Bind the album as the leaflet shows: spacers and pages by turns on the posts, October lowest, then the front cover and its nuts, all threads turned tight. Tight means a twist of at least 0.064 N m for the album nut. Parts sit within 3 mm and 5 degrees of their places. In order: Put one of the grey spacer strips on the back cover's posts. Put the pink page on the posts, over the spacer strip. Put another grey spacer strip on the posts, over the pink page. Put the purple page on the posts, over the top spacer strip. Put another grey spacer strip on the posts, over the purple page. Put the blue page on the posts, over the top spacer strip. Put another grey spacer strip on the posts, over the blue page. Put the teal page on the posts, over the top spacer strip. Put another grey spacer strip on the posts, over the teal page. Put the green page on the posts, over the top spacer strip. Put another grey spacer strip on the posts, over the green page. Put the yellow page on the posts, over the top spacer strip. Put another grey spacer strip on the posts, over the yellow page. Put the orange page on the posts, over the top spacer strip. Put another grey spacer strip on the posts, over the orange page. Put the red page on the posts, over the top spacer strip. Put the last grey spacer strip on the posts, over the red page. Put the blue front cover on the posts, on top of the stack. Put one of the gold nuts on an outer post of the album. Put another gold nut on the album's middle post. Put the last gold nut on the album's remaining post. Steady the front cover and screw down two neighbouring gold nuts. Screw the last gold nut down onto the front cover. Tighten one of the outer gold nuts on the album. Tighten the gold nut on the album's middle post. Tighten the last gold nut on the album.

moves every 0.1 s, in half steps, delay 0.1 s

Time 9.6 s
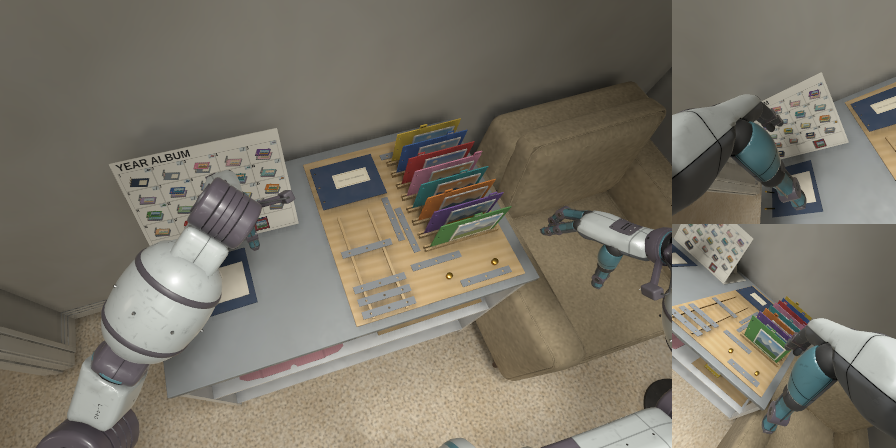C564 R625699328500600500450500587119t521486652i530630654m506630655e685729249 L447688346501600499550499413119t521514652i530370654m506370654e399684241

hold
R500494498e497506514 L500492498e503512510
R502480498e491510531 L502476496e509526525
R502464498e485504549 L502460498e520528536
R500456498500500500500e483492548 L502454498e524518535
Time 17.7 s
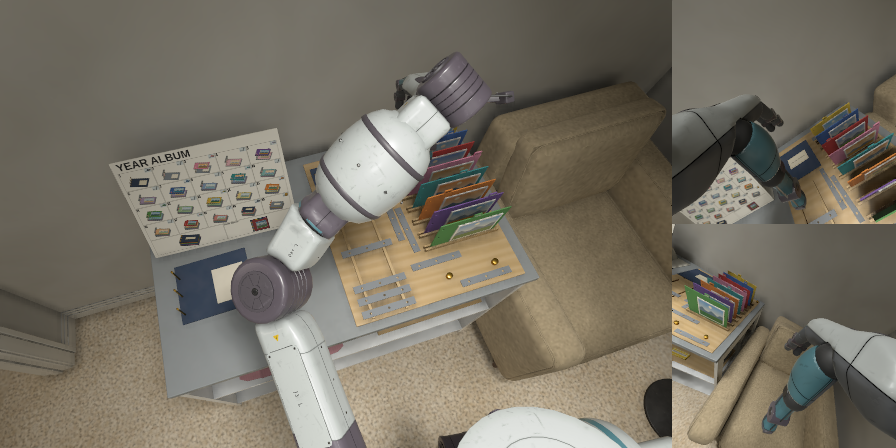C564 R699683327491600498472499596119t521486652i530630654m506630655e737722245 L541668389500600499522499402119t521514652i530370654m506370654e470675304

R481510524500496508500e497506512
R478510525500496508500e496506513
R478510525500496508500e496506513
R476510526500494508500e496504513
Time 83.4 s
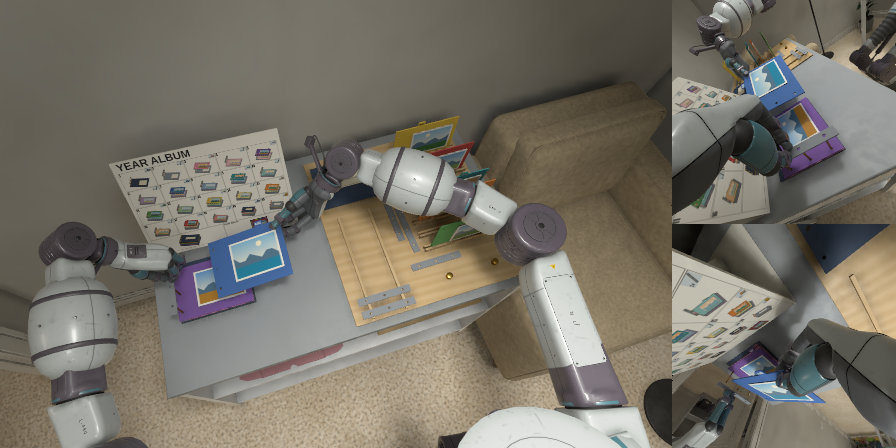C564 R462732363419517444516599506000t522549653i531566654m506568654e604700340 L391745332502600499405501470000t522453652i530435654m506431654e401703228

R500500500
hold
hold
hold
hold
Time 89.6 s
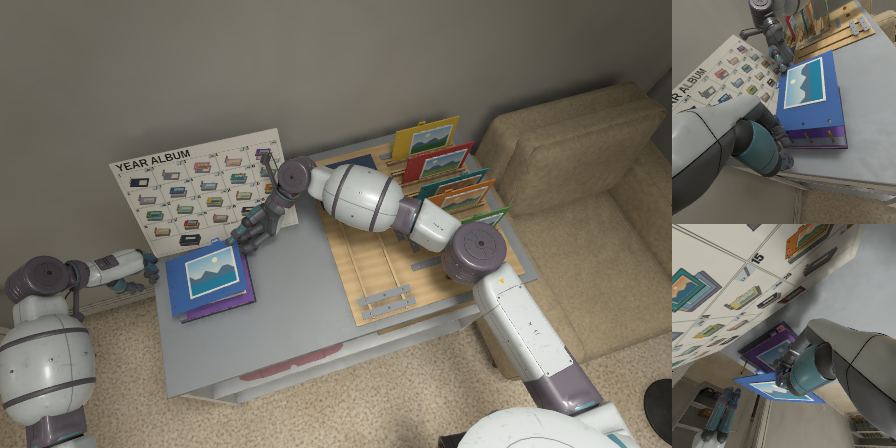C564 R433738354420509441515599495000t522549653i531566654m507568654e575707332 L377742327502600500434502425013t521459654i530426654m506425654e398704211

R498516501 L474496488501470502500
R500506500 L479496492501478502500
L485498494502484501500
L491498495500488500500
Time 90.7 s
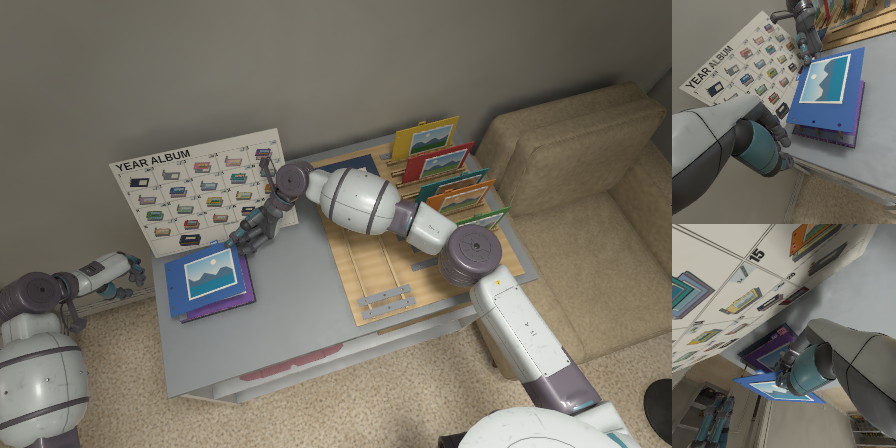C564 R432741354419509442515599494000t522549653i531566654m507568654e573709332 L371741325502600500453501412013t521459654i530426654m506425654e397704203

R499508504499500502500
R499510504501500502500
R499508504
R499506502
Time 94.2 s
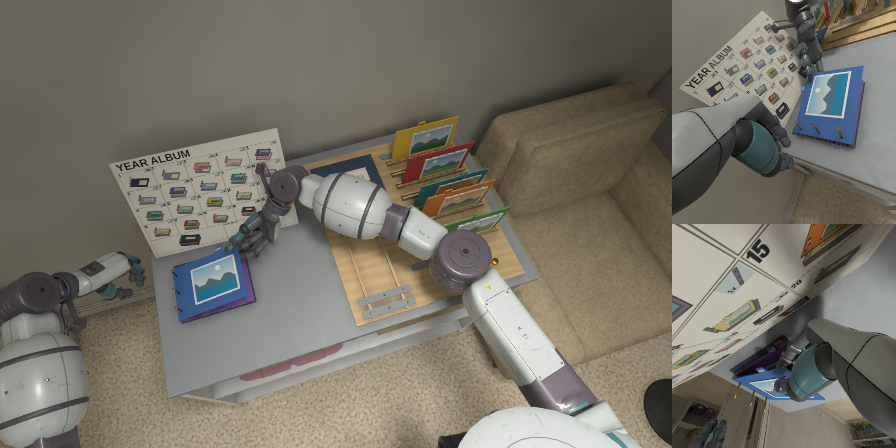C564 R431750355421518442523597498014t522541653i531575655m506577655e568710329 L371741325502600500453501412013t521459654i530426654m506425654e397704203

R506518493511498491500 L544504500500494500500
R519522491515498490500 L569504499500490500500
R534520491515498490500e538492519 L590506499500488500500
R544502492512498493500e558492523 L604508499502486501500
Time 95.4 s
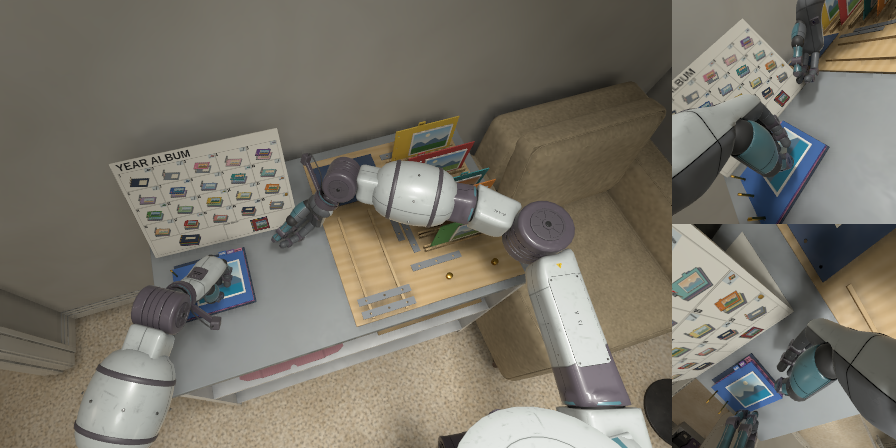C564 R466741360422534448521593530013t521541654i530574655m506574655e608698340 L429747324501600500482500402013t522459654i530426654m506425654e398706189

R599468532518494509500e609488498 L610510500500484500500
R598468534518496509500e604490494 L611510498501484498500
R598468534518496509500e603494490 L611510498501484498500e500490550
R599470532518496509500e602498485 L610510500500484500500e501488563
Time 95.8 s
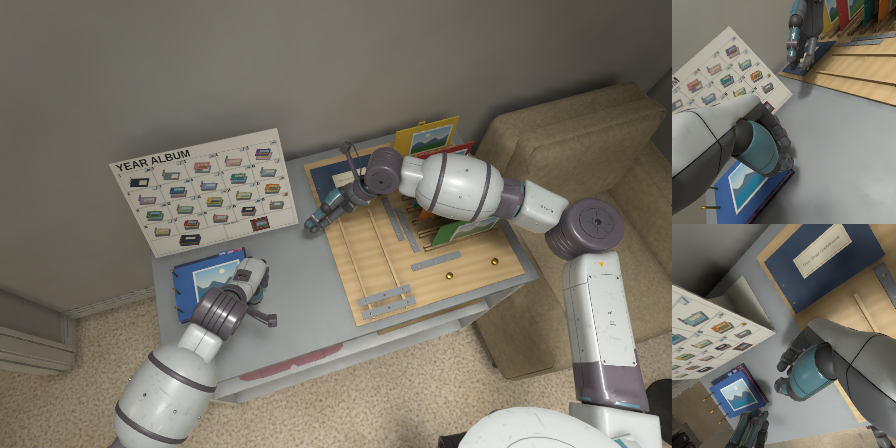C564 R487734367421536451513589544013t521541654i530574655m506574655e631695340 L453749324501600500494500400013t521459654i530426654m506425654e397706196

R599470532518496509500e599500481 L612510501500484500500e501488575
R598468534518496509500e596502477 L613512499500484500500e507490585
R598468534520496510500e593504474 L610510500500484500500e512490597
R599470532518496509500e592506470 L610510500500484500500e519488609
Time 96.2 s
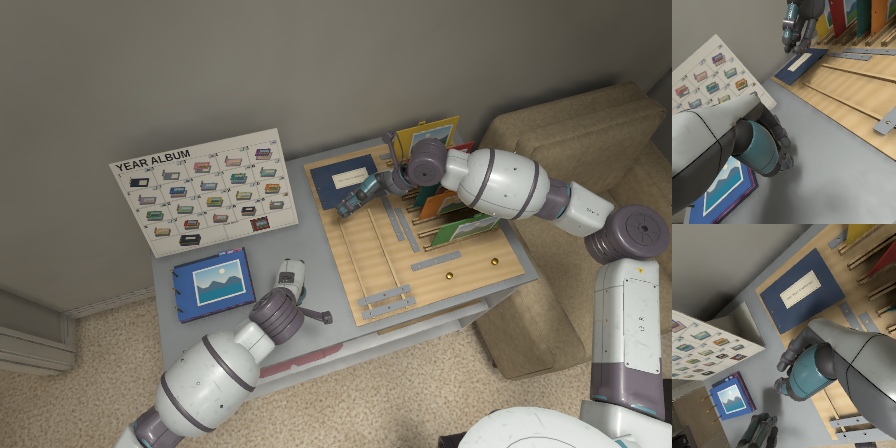C564 R508728374419537454506583556013t521541654i530574655m506574655e652694336 L476751324500600500506500400013t522459654i530426654m506425654e398703211

R599470532518496509500e588508469 L612510501498484499500e527488618
R598468534518496509500e583512465 L613510499498484499500e533488626
R599470532518496509500e579514462 L613512499500484500500e545486634
R599470532518496509500e577514462 L608510500500486500500e556488630
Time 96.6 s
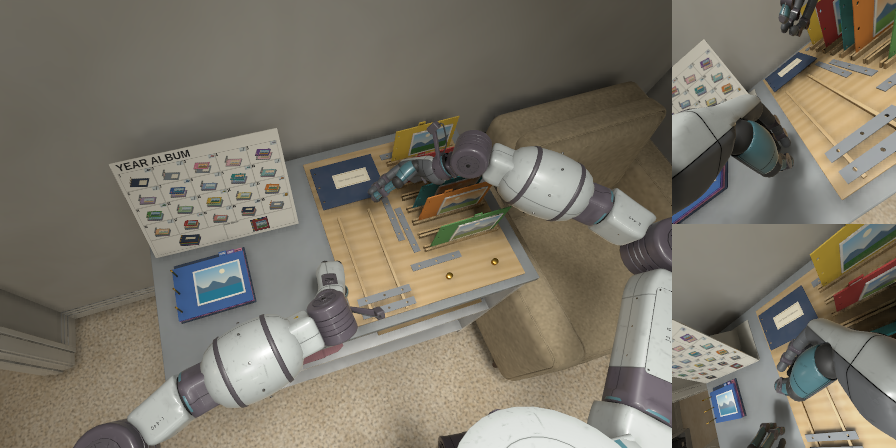C564 R529721381418538457499574567013t521541654i530574655m506574655e671696330 L500754324501600500519500402013t522459654i530426654m506425654e403701236

R599468532518496509500e572514460 L604510501500486500500e563490628
R599470532518496509500e568516459 L585508499498488499500e559492606
R599470532520496512500e564518458 L565506500498492499500e548492578
R599468532520498510500e560518459 L544504500500494500500
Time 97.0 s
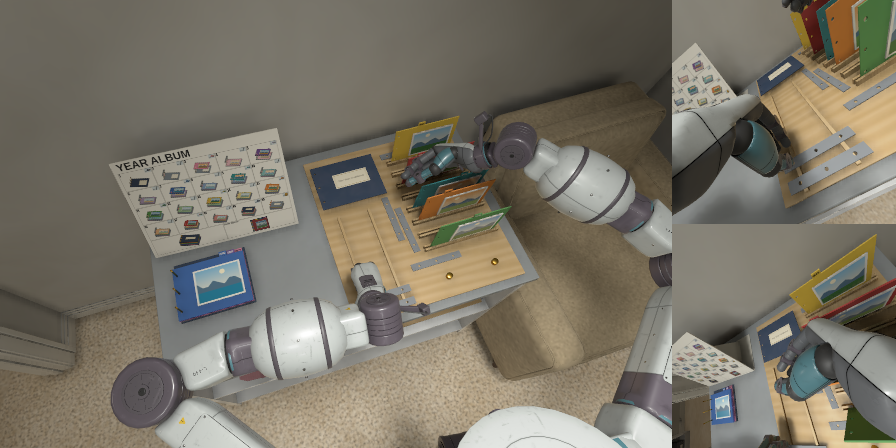C564 R550715388417538460492563577013t521541654i530574655m506574655e686699321 L520756324501600500528500404013t522459654i530426654m506425654e416699262

R599468532518498509500e553516461 L530502498500496500500
R599470532518496509500e548516462 L513502498
R599470532518496509500e544514463
R597470532518496509500e542516462
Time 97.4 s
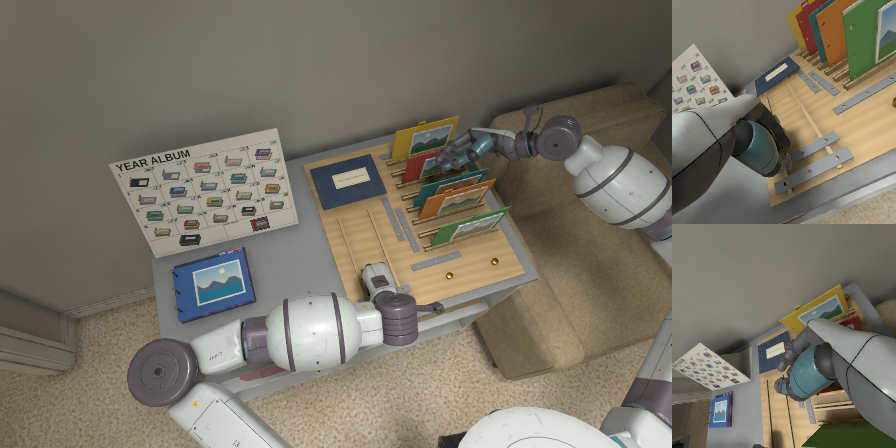C564 R571708395415537463485551585013t521541654i530574655m506574655e698702313 L525756324500600500530500405013t522459654i530426654m506425654e421698270

R599470532520496512500e537516467
R601476533520496512500e531518471
R600480535520496510500e530516469
R601492533522496510500
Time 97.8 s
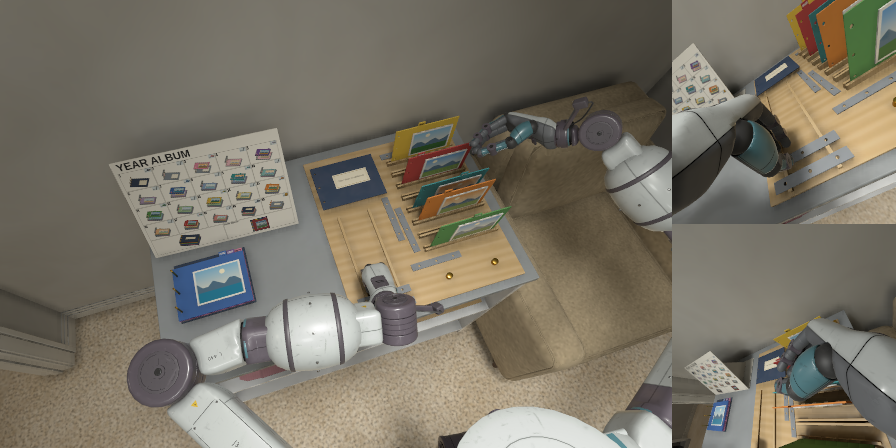C564 R592702402413536466479537591013t521541654i530574655m506574655e706706305 L525756324501600500530500405013t522459654i530426654m506425654e421698270

R597510532525496513500 L500500500
R582544527527496516500
R559574519527496516500
R530594511521496512500e515550477
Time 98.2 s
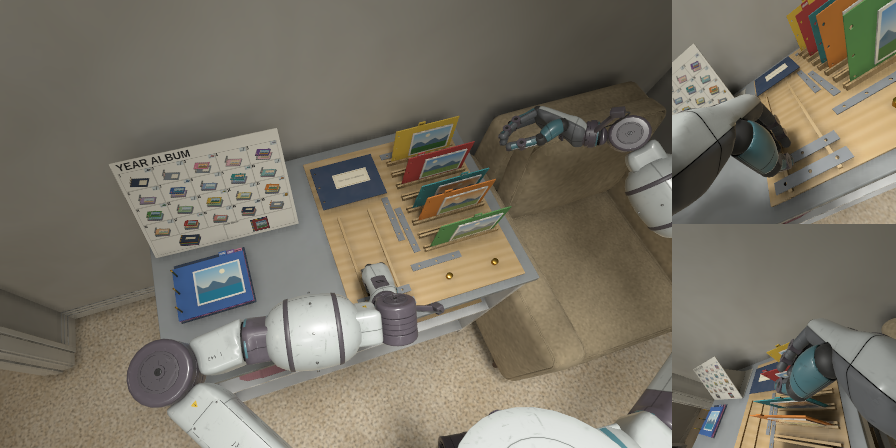C564 R611706409411534470474516595013t521541654i530574655m506574655e712712300 L525756324501600500530500405013t522459654i530426654m506425654e421698270

R510596503518496509500e509544482
R498584499514498508500
R499564498510498507500
R499544498507498504500
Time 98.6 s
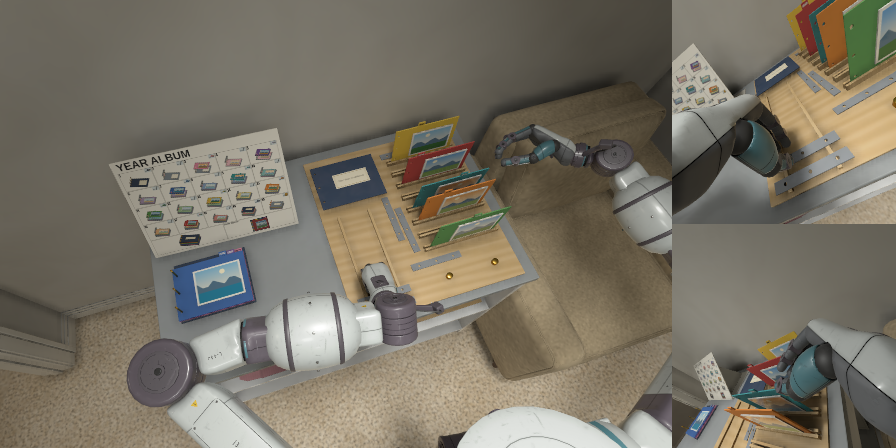C564 R614724410409531472471502596013t521541654i530574655m506574655e714722296 L525756324501600500530500405013t522459654i530426654m506425654e421698270

R500528500
R498514499
R498504499
hold
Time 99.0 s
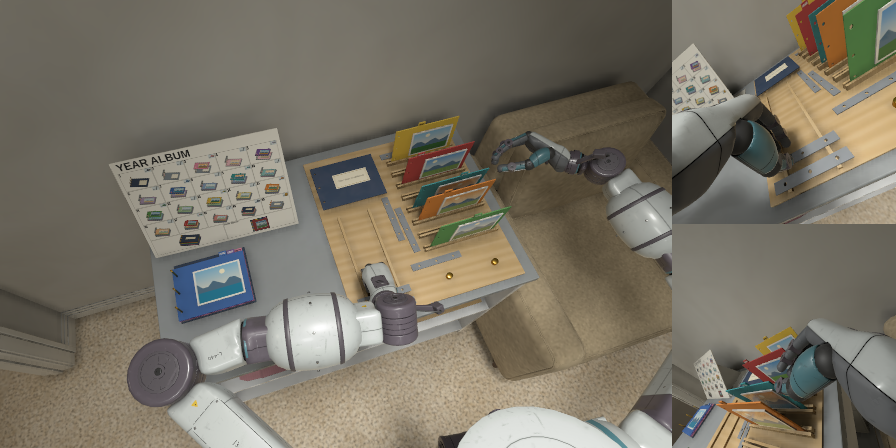C564 R614730410409531472470499596013t521541654i530574655m506574655e714726295 L525756324501600500530499405013t522459654i530426654m506425654e421698270

hold
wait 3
R490502491 L501514498
R480504482502500501500 L501526498
R472508482 L501528498
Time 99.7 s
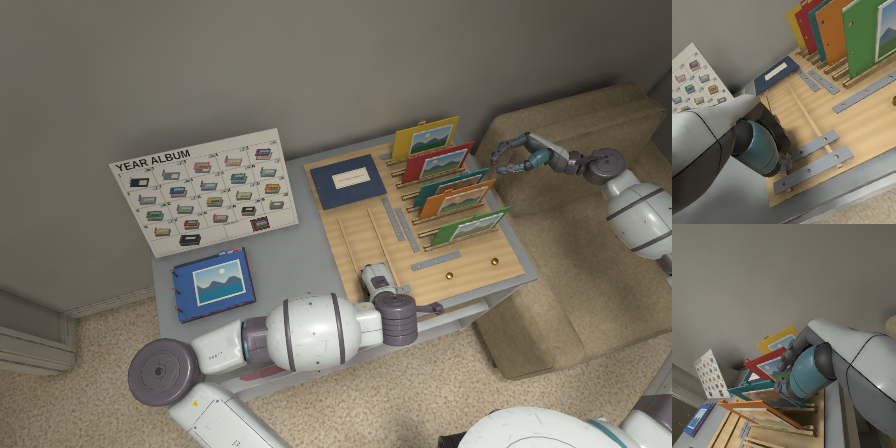C564 R612730408409531472470499595013t521541654i530574655m506574655e714726295 L525758324500600500530499405013t522459654i530426654m506425654e421699270

R471508485 L500522500
R470510487
R472510490e500496500
R479508494 L500500500
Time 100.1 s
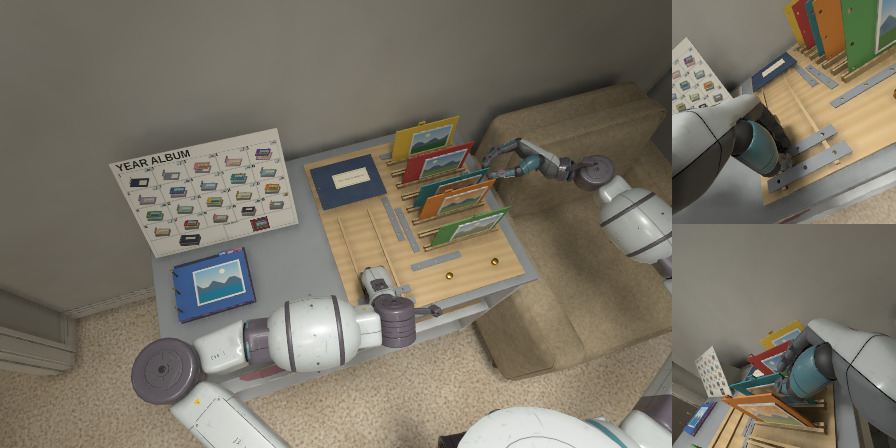C564 R606732405409531472470498595013t521541654i530574655m506574655e714727294 L525761324500600500530499405013t522459654i530426654m506425654e421702271

R487504496
R492504498 Lt500500499
R496500499
hold
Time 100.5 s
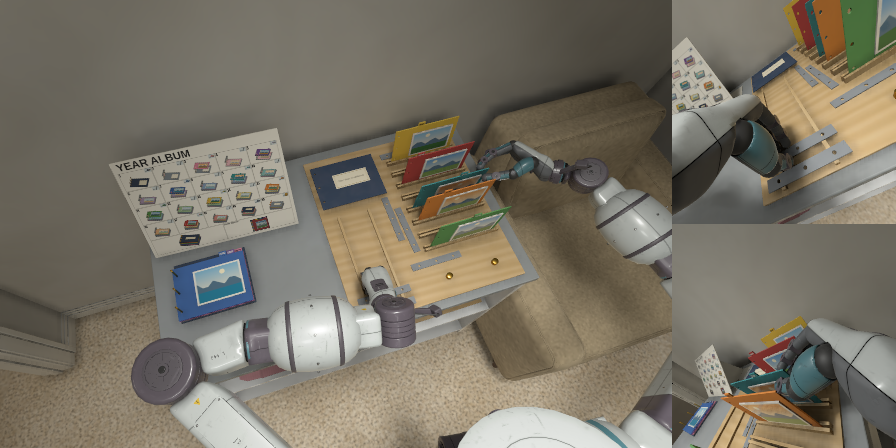C564 R603733404409531472470499596013t521541654i530574655m506574655e714727294 L525761324500600500530499405013t522459653i530426654m506425654e421701270

hold
Rt500503500i500498500m500498500 Lm500501500
Rt500506500i500494500m500495500 Lt500497500i500504500m500504500
Rm500495500
Rt500506500i500494500m500494500 Li500504500m500504500
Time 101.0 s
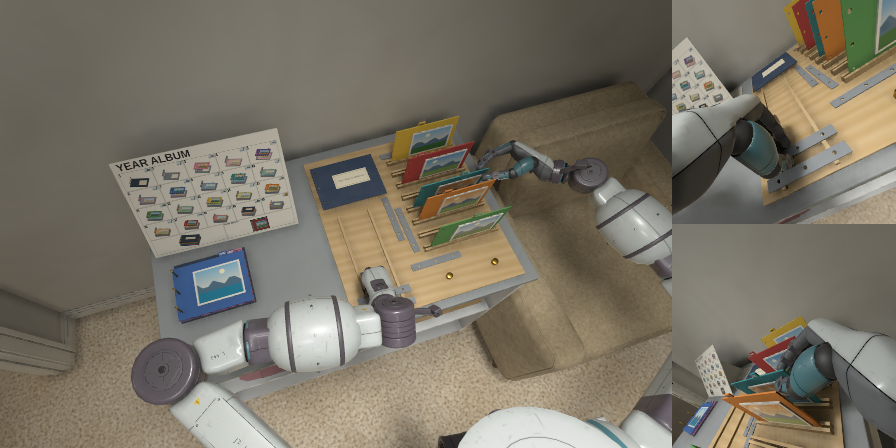C564 R603733404409531472470498596008t521544654i530572655m506572655e714727294 L525761324500600500530500405011t522458653i530426654m506426654e421701270

Rt500506500i500495500m500494500 Lt500502500i500504500m500499500
Rt500505498i500496498m500498498 Lt500499500i500501500m500499500
Rt501514495i500491496m500496497 Lt500495499i500502499m500501500
Rt503522490i499486493m501493495 Lt500493498i500503498
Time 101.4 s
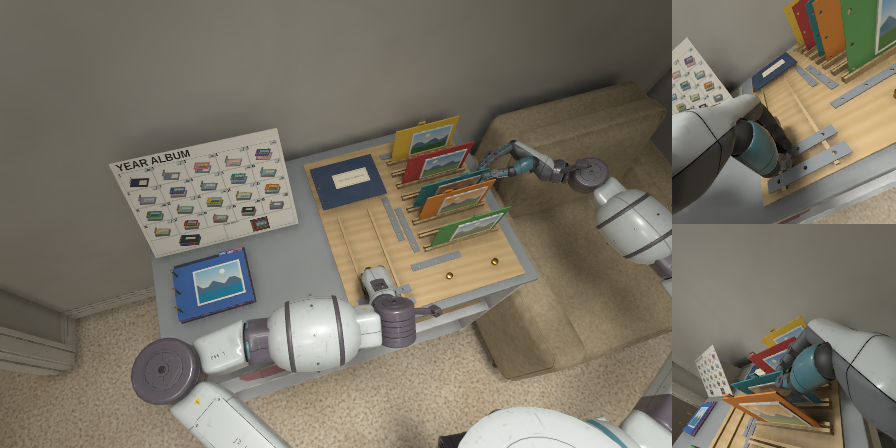C564 R603733404409531472470498596000t521548654i530567655m506568656e714727294 L525761324500600500530500405008t522458653i530430655m506428654e421701270

Rt503523490i499485493m501492496 Lt500493498m500503499
Rt503523490i499484493m501491496 Lt500497499m500502499
R502500501t503523491
Ri500485494 Lt500498500
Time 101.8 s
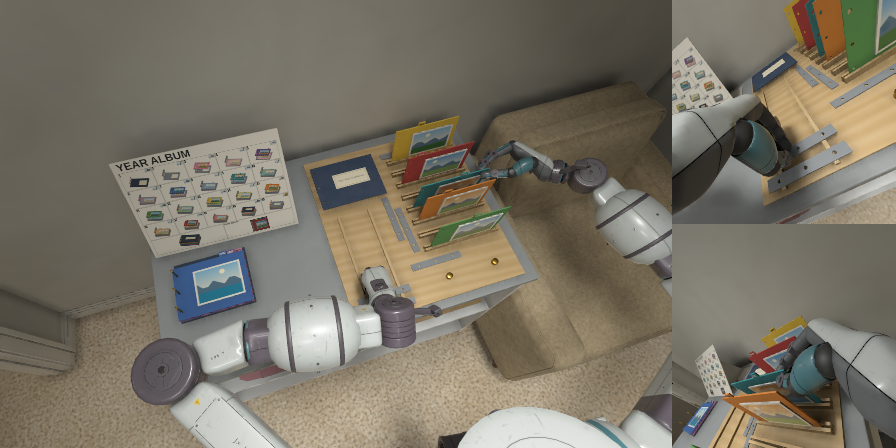C564 R603733404409531472470498596000t521549653i530566654m506568654e714727294 L525761324500600500530499405001t522452652i530433653m506430654e421701270

Lt500497499i500501500
Lt501496499i500502500
Lt501495498m500502499
Lt501494498i500503499
Lt501493498m500503499
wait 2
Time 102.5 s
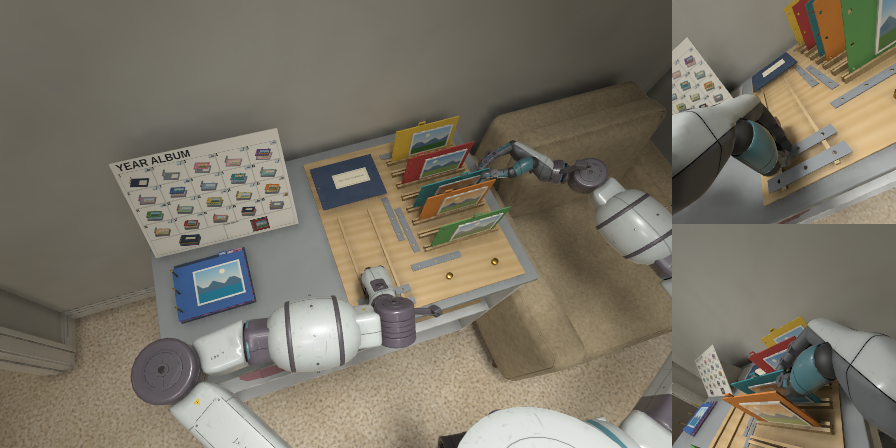C564 R603733404409531472471498596000t521549653i530566654m506568654e714727294 L525761324501600500530500405000t522452652i530433653m506430654e421701270

R500480500 L491488502500502500500
R500458500 L477476502500508500500
R500432500494500498500 L445474503500516500500e447488423
R498416499487500496500 L416480503500526500500e428496382
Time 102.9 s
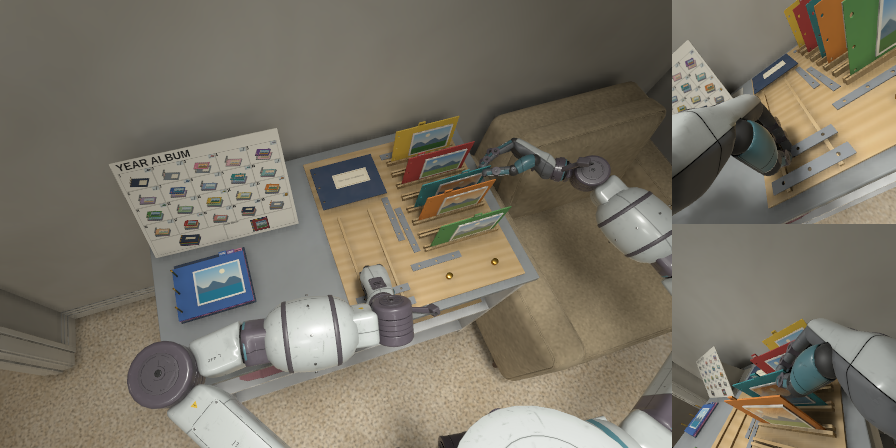C564 R603729405409531473471498596000t521549653i530566654m506568654e714725294 L523759324500600500528500404000t522452652i530433653m506429654e419700267

R496400499483500493500 L395482505500532500500e423506355
R498394499480502490500 L386482505501534498500e432510345
R500390500477502491500 L386484507501536498500e445510349
R499392502477502491500 L386484507502536501500
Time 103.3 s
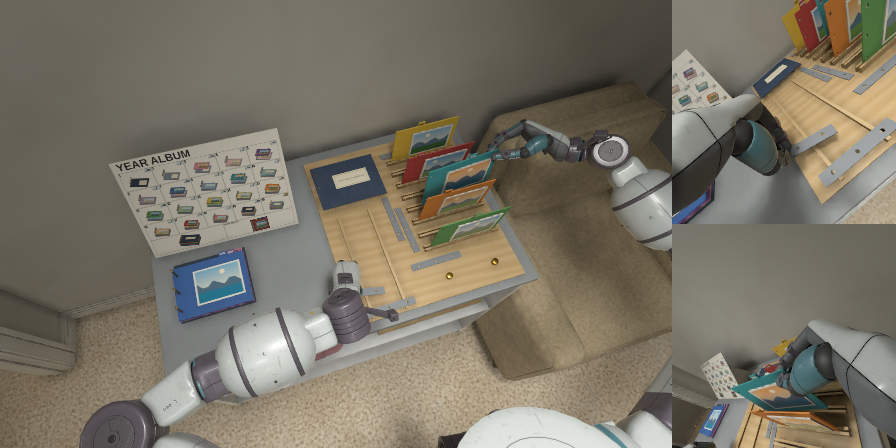C564 R603709404410531469472511595000t521549653i530567654m506568654e713716298 L503755325500600499506499400000t522452652i530433653m506429654e405701240

R494394500478502490500 L386482507502536501500
R482400497476502489500e470442531 L384484506501536498500
R453426489472502488500e466444532 L383484508501534498500
R424460481470502487500e460452537 L386484507500534500500
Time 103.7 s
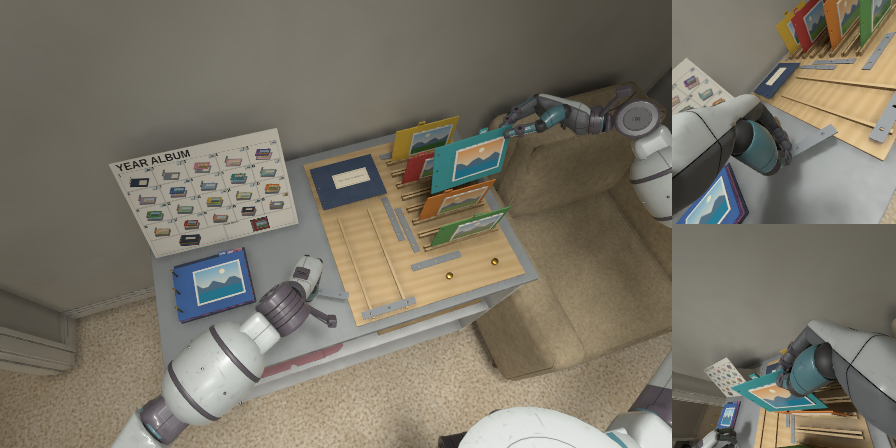C564 R602687404412532466475530592000t521549653i530567654m506568654e708704303 L479751327500600500479500402000t522452652i530433653m506429654e398703214

R407500476472502490500e463472533 L388484507498536499500
R403526474476502491500e466486530 L387484509498536499500
R404536473477502491500e464490531 L387482509500536500500
R402538470479502492500e462486531 L388482505500536500500
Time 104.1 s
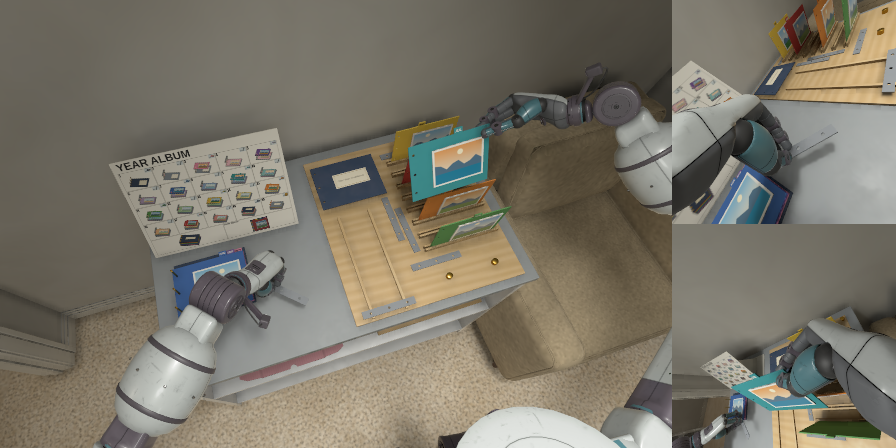C564 R584684399414531461480550584000t521549653i530567654m506568654e700697311 L455748328501600500455501411000t522452652i530433653m506429654e397705203

R402536472479502492500 L388482505500534500500
R402538472477502491500 L388484507499534502500
R402540472478502490500e450492536 L388488507499536502500
R402538472479502492500e446486535 L389486510498536501500e501494542
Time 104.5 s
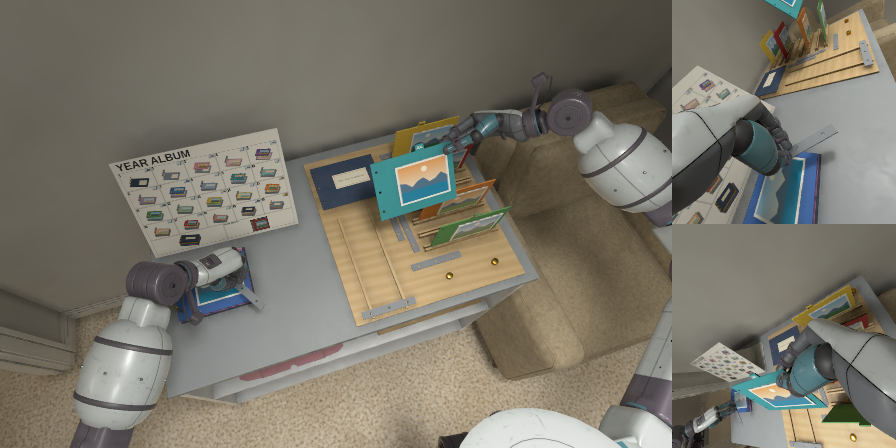C564 R563692392415530457485564575000t521549653i530567654m506568654e691695317 L431743329502600501433502425000t522452652i530433653m506429654e397704202

R404536473479502492500e445486534 L390486508498536501500
R404534473477502491500e435488538 L390482508499538502500
R404540471477502491500e431492538 L394492507497538503500
R402538472477502491500e429494536 L404498508497534503500
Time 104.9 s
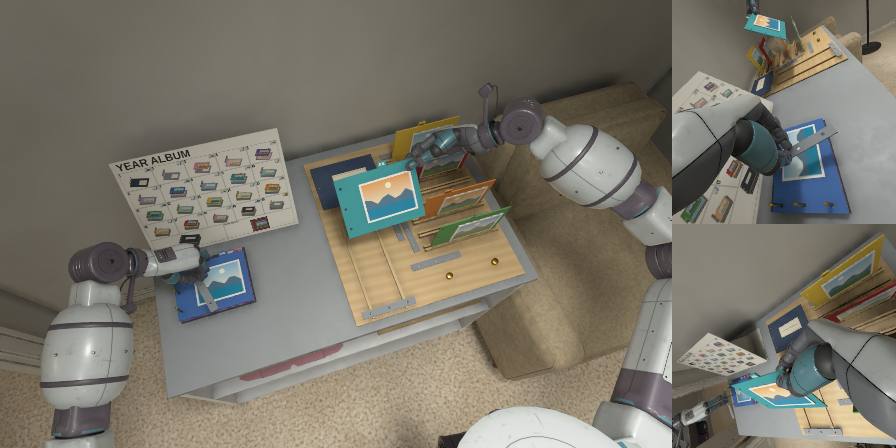C564 R542700386416529453490576564000t521549653i530567654m506568654e679692325 L407740331503600501416503446000t522452652i530433653m506429654e398703212

R404536473479502492500e426496535 L431512507497528503500
R404538473479502492500e422498534 L460524503497522503500
R402536470479502492500e421496529 L483524501499516504500
R404540471477502491500e417500528 L496524501499510504500
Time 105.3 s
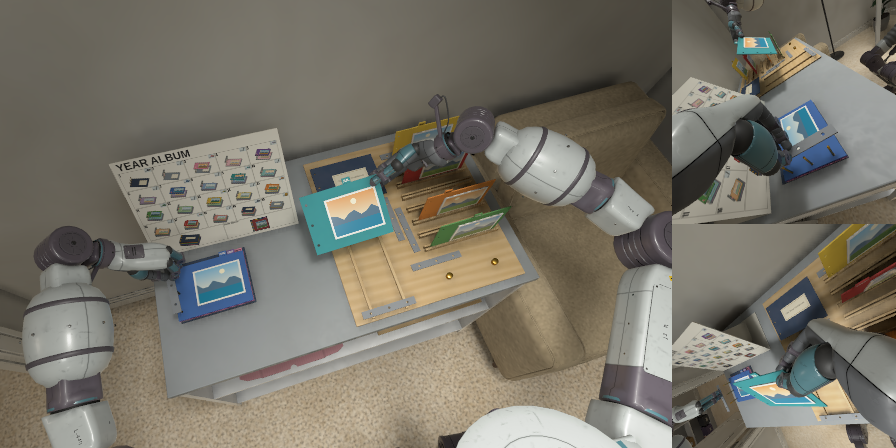C564 R522708380417526450496586551000t521549653i530567654m506568654e664691332 L392742332504600501406504465000t522452652i530433653m506429654e400703225

R402536470477502491500e414500525 L501512502
R404540471477502491500e412506523 L502506501
R404538473479502492500e409506520 L500500500498500501500
R404538473479502492500e406510517
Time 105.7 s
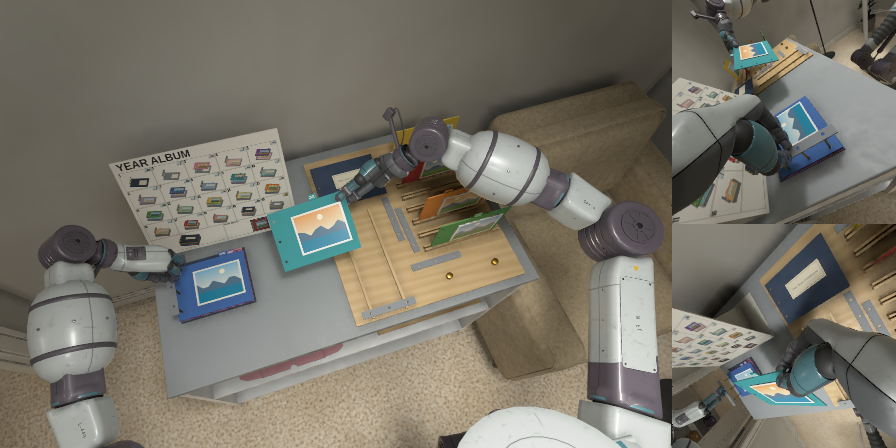C564 R501716374418523447503593536000t521549653i530566654m506568654e645692338 L391745332502600501405502470000t522452652i530433653m506429654e400703226

R402538470478502490500e401512513
R402538470478504490500e404516508
R406538471479504492500e407520505
R413534475481502493500e411520499
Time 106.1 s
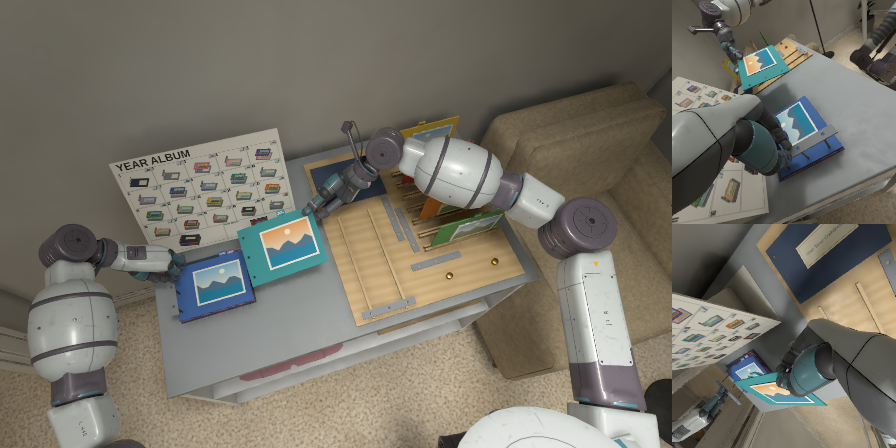C564 R480725368419520445510597521000t521549653i530566654m506568654e624695341 L391745332502600500405501470000t522452652i530433653m506429654e401703227

R429528478485502494500e424512497
R447522483487502496500
R463514490490502497500
R477510493
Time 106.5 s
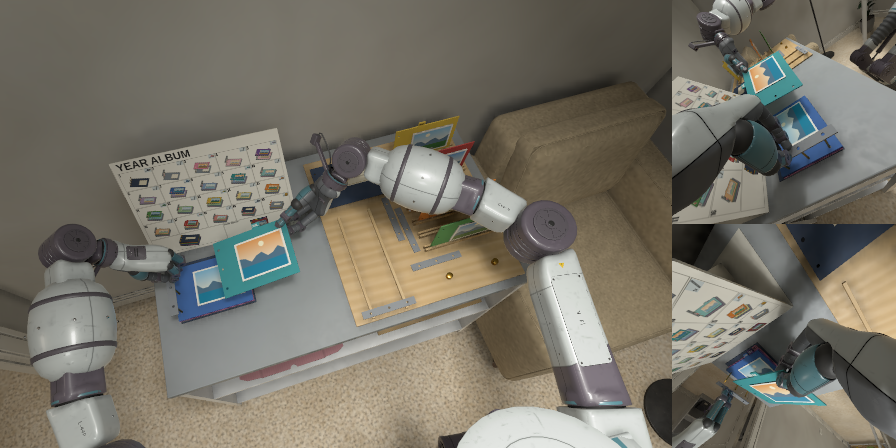C564 R464731363419517443515598509000t521549653i530566654m506568654e608698340 L391745332502600500405502470000t522452652i530433653m506429654e401703227

R490502497498502499500
R498500499
hold
R500500500
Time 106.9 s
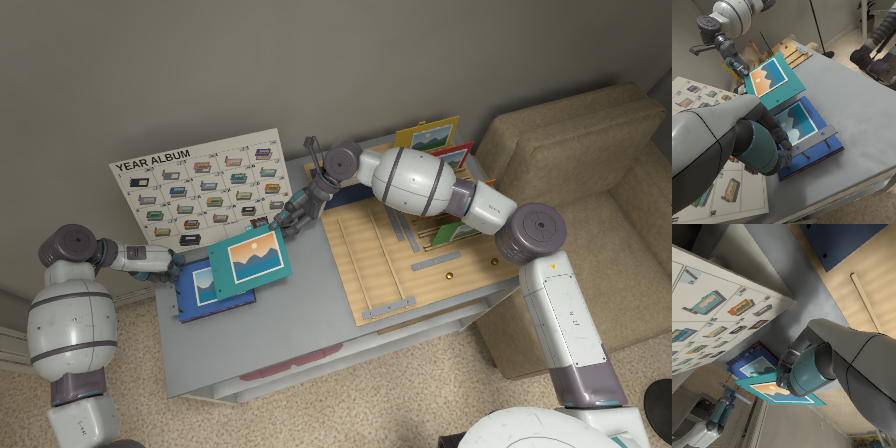C564 R461732363419517444516599506000t521549653i530566654m506568654e604699340 L391745332502600500405502470000t522452652i530433653m506429654e401703227

hold
L500504500501500498500
L501508502501502496500
L499510502
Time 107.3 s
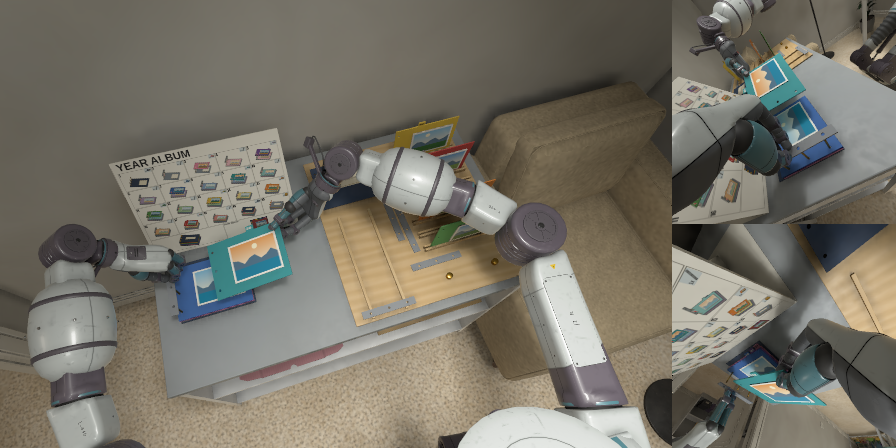C564 R461732363419517444516599506000t521549653i530566654m506568654e604699340 L391745332502600500405502470000t522452652i530433653m506429654e401703227

L499510502502502499500
L500508500
hold
L500504500
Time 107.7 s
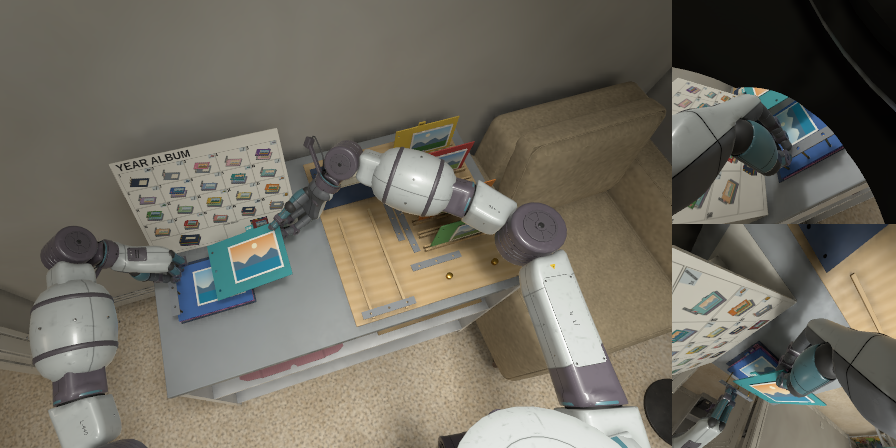C564 R461732363419517444516599506000t521549653i530566654m506568654e604699340 L391747332504600501404504471000t522452652i530433653m506429654e401704227

L500504500
L500504500
L500504500
hold
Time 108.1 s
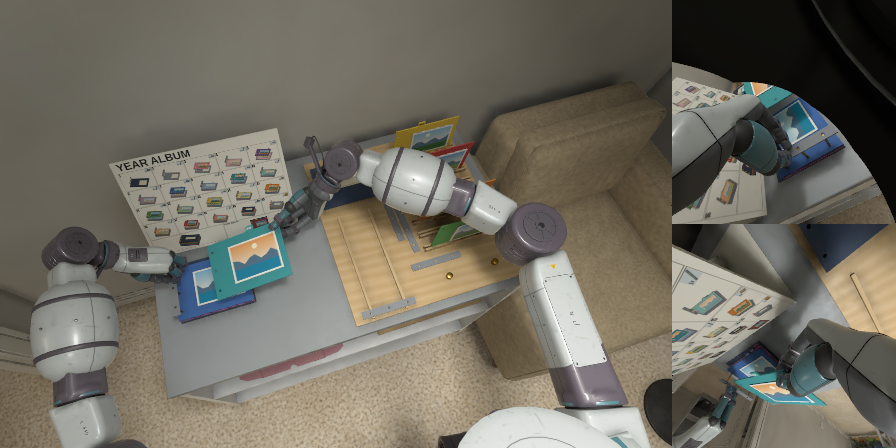C564 R461732363419517444516599506000t521549653i530566654m506568654e604699340 L391748332504600501404504471000t522452652i530433653m506429654e401704227

hold
hold
L500502500
Rt504523491i499484494 L500504500
L500508500
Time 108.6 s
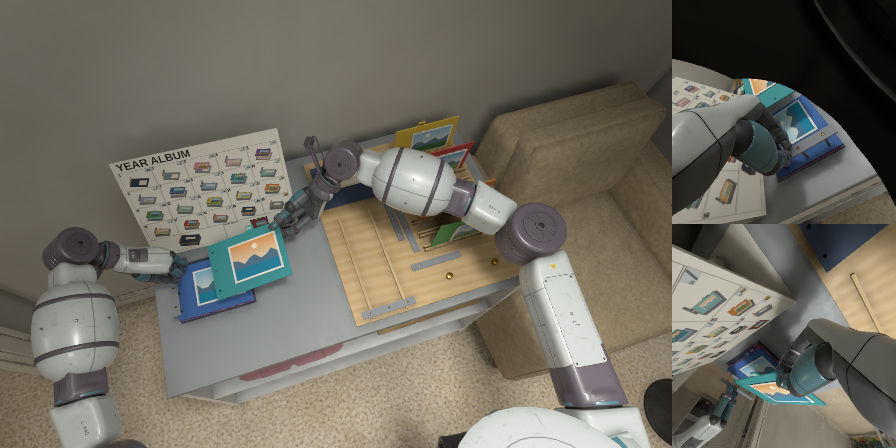C564 R461732363419517444516599506000t521549653i530566654m506568654e604699340 L391749332504600501404504471000t522452652i530433653m506429654e401705227

L500510500
L500510500
L500510500
hold
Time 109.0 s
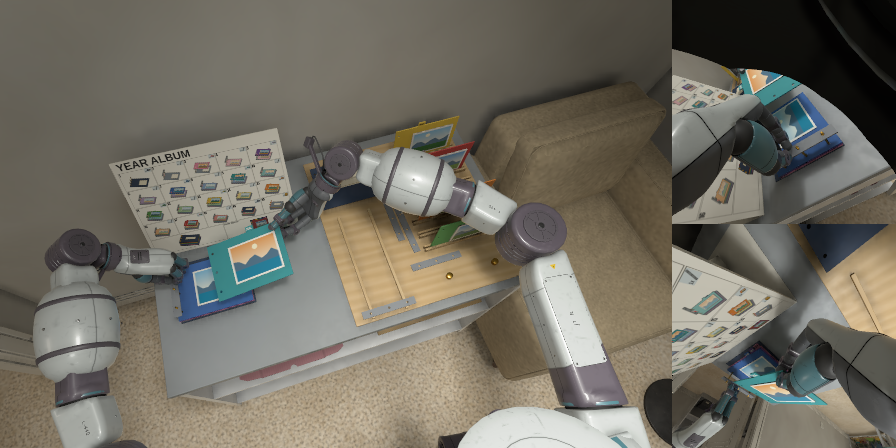C564 R461732363419517444516599506000t522549653i530566655m506568654e604699340 L391751332504600501404504471000t522452652i530433653m506429654e401705227

hold
hold
L498512499
L498526499
L498530499
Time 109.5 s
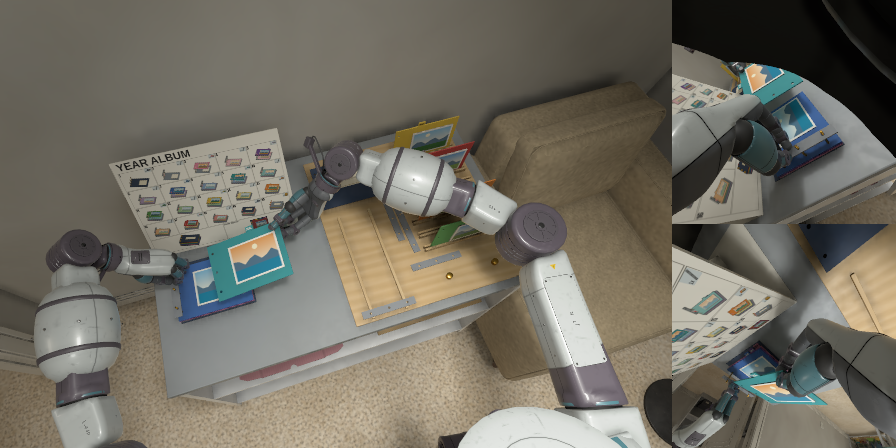C564 R461732363419517444516599506000t522549653i530566655m506568654e604699340 L391752332504600501404504471000t522452652i530433653m506429654e400706227

L500526500
L500520500499500502500
L500514500
L500506500
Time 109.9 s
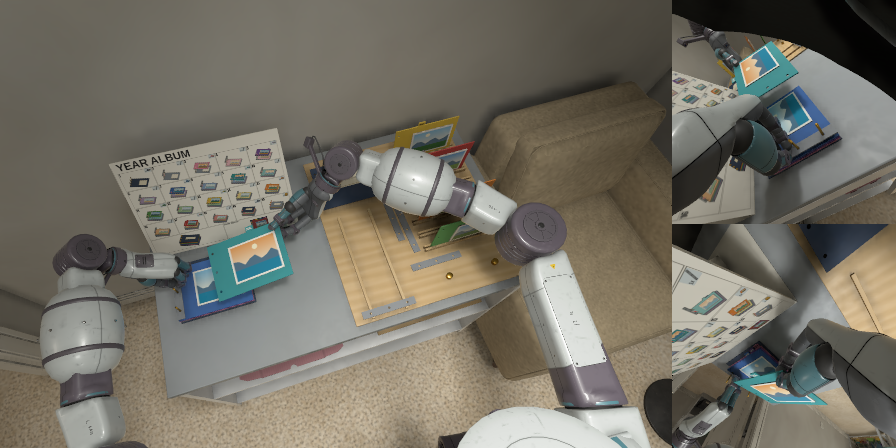C564 R461732363419517444516599506000t522549653i530566655m506568654e604699340 L391758332503600501404503471000t522452652i530433653m506429654e400708226

L500502500
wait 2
Lt501495498i500502499m500502499
Lt500499500i500498500m500500499
Lt500505501i500494501m500497500
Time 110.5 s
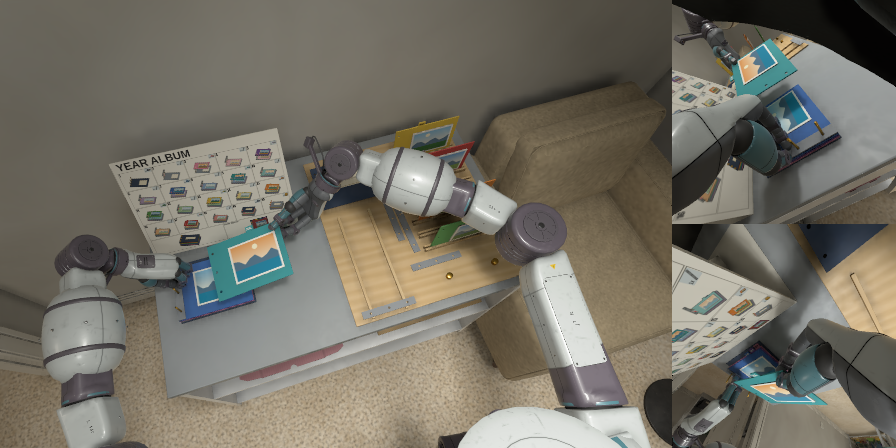C564 R461732363419517444516599506000t522549653i530566655m506568654e604699340 L391759332503600501404503471000t522452652i530433653m506429654e400708226

Lt500507501i500493501m500496500
Rm500493497 Lt500507501i500495501m500497501
Lt500503501
L500490500
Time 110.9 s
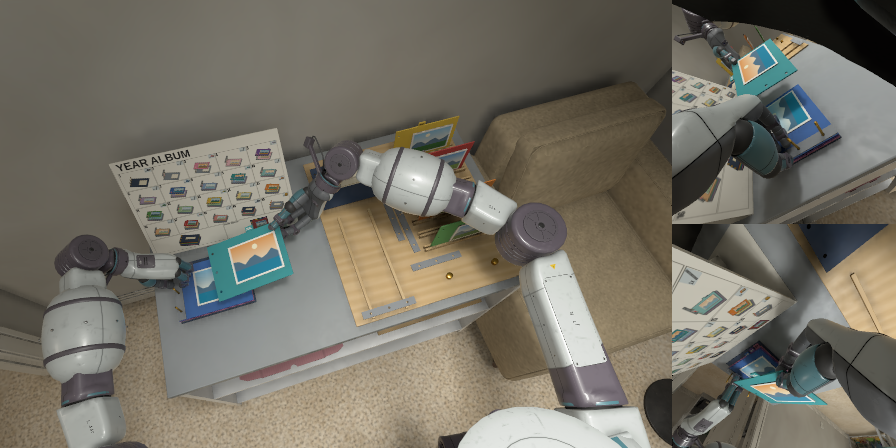C564 R461732363419517444516599506000t522549653i530566655m506568654e604699340 L391759332503600501404503471012t522458653i530426654m506426654e400708226

L500470500
L500446500500498500500
L497426497500496500500e500476500
R489500495 L489432495500486500500e498474485
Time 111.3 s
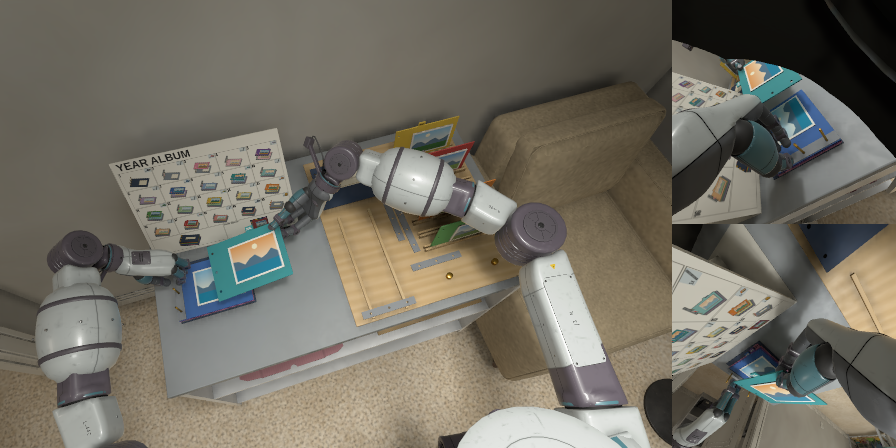C564 R461732363419517444516599506000t522549653i530566655m506568654e604699340 L391751332503600501405503470012t522458653i530426654m506425655e400707226

R470504489498500501500 L477462491500474500500
R444508484496500501500e451506490 L468490487500466500500
R421510479493502502500e427506485 L465498486500464500500
R408512472491502502500e414512480 L466496486500464500500
